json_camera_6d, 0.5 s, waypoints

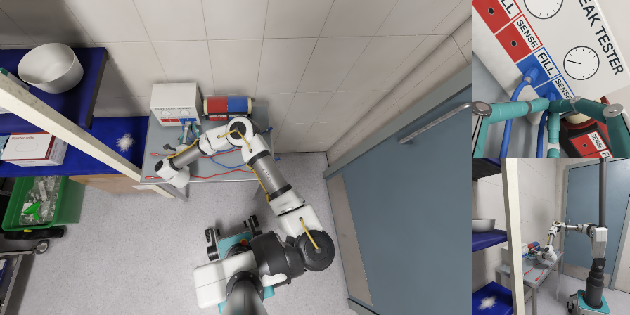R -223 -161 1003, 7 -83 55, 88 -21 -43, 0, tips 0 -9 199, 2 1 196, -6 6 198. Base. Camera 945, 0 -36 -93
{"arm": {"position": [-0.223, -0.161, 1.003], "rotation": [-0.470, -0.512, -0.719, 0.880, -0.209, -0.427], "gripper": 0.000, "thumb": [0.000, -0.009, 0.199], "index": [0.002, 0.001, 0.196], "middle": [-0.006, 0.006, 0.198]}, "base": [0.000, 0.000, 0.000]}

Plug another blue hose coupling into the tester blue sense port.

{"arm": {"position": [-0.219, -0.180, 1.010], "rotation": [-0.469, -0.514, -0.719, 0.880, -0.204, -0.428], "gripper": 0.001, "thumb": [0.000, -0.001, 0.196], "index": [-0.004, -0.002, 0.195], "middle": [0.005, -0.002, 0.195]}, "base": [0.000, -0.001, 0.000]}
